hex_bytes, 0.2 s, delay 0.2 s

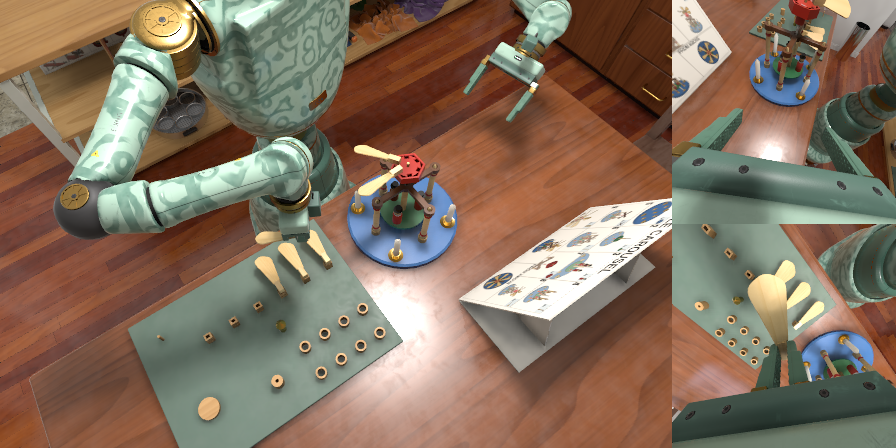R -106 777 404, 1 100 -2, -6 2 100, 11. L 314 820 752, -56 63 -54, -69 0 72, 110. Base. Camera 1765, -4 88 48, 100 5 0

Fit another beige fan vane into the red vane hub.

5DC82C71F8177F53D1FFF800800800800800800000800800800
